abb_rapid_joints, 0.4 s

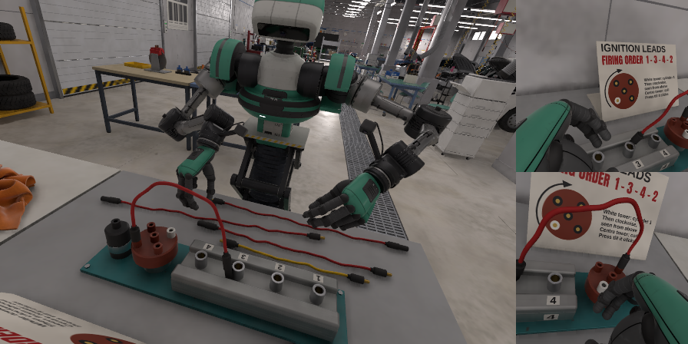R joints 42 26 -47 112 12 -94 81, 521 -66 139, 13 24 -96, 90 -45 1, 32, tips 15 23 124, 24 70 125, 6 70 125, -10 40 66, -22 39 60. L joints 59 71 -60 101 107 -32 22, 550 206 216, 3 -72 -70, -99 6 -10, 32, tips 15 -23 124, 24 -70 125, 7 -70 125, -10 -40 66, -22 -39 59. Torso joints 285. Base. Camera 989 176 523, -86 -19 -48, -28 95 11
T_ROB_R: MoveAbsJ [42.0,25.6,-46.7,112.1,12.3,-94.0,80.6], vmax, fine, tool0;
T_ROB_R: g_MoveTo 31.7;
T_ROB_R: Set_thumb [15.3,23.3,124.2];
T_ROB_R: Set_index [23.7,70.0,125.2];
T_ROB_R: Set_middle [6.2,70.0,125.3];
T_ROB_R: Set_ring [-10.1,40.4,65.8];
T_ROB_R: Set_little [-21.6,39.0,59.8];
T_ROB_L: MoveAbsJ [59.2,71.0,-60.2,101.4,107.1,-32.0,21.6], vmax, fine, tool0;
T_ROB_L: g_MoveTo 31.9;
T_ROB_L: Set_thumb [14.9,-23.2,123.9];
T_ROB_L: Set_index [23.7,-70.4,125.2];
T_ROB_L: Set_middle [6.5,-69.9,125.3];
T_ROB_L: Set_ring [-9.8,-40.2,65.9];
T_ROB_L: Set_little [-21.6,-39.5,59.4];
Set_torso [284.7];
Set_base [0.0,0.0,0.0];

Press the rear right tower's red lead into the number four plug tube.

T_ROB_R: MoveAbsJ [44.3,29.8,-49.3,117.2,18.2,-98.5,67.4], vmax, fine, tool0;
T_ROB_R: g_MoveTo 31.8;
T_ROB_R: Set_middle [6.4,69.9,125.0];
T_ROB_R: Set_ring [-10.1,40.4,65.9];
T_ROB_R: Set_little [-21.2,39.1,60.0];
T_ROB_L: MoveAbsJ [54.4,55.7,-58.8,89.0,109.8,-24.8,13.8], vmax, fine, tool0;
T_ROB_L: g_MoveTo 31.7;
T_ROB_L: Set_thumb [15.0,-23.0,123.9];
T_ROB_L: Set_middle [6.2,-70.0,125.0];
T_ROB_L: Set_ring [-9.9,-40.2,65.6];
T_ROB_L: Set_little [-21.5,-39.7,59.3];
Set_base [0.1,0.1,0.0];
